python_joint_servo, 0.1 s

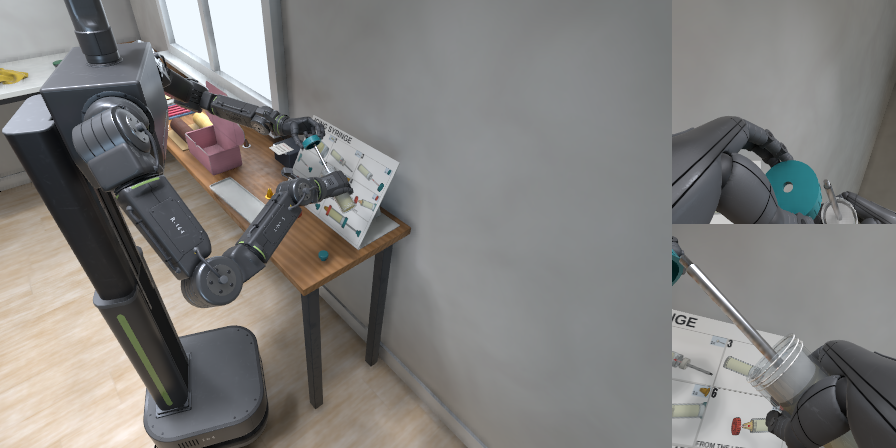R joints 22 35 -45 111 11 -35 62, 535 -42 1095, 32 56 -76, 90 7 44, 0, tips 13 30 102, 17 47 103, 4 35 98, -11 41 100, -24 54 91. L joints 21 53 -46 114 26 4 86, 491 81 1185, 15 -95 -26, -91 -3 -41, 46, tips 11 -8 104, 19 -65 106, 6 -67 105, -8 -36 47, -18 -35 42. Torso joints 929. Base. Camera 283 -918 1725, 21 74 -64, 96 -27 0
right.servo_j([0.387, 0.603, -0.784, 1.937, 0.187, -0.605, 1.083])
right.gripper.move(0.000)
right.move_thumb(0.013, 0.030, 0.102)
right.move_index(0.017, 0.047, 0.103)
right.move_middle(0.004, 0.035, 0.098)
right.move_ring(-0.011, 0.041, 0.100)
right.move_little(-0.024, 0.054, 0.091)
left.servo_j([0.369, 0.926, -0.799, 1.998, 0.457, 0.066, 1.499])
left.gripper.move(0.046)
left.move_thumb(0.011, -0.008, 0.104)
left.move_index(0.019, -0.065, 0.106)
left.move_middle(0.006, -0.067, 0.105)
left.move_ring(-0.008, -0.036, 0.047)
left.move_little(-0.018, -0.035, 0.042)
torso.move(0.929)
base.move(0.000, 0.000, 0.000)

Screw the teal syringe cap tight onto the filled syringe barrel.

right.servo_j([0.388, 0.605, -0.784, 1.939, 0.188, -0.608, 1.083])
right.move_thumb(0.013, 0.051, 0.094)
right.move_index(0.017, 0.037, 0.100)
right.move_middle(0.004, 0.034, 0.098)
right.move_ring(-0.010, 0.039, 0.099)
left.servo_j([0.351, 0.858, -0.764, 2.020, 0.456, 0.043, 1.486])
left.gripper.move(0.030)
left.move_thumb(0.013, -0.037, 0.099)
left.move_index(0.018, -0.051, 0.103)
left.move_middle(0.006, -0.052, 0.101)
